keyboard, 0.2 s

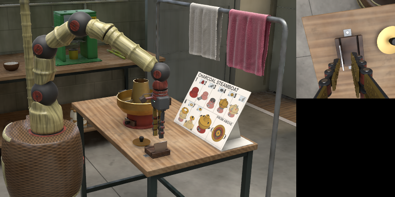R 53 731 1733, 0 100 2, -38 -2 92, 24. Base. Camera 1620, 0 31 95, 100 0 0

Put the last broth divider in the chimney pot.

> d3 f7 s6 q4
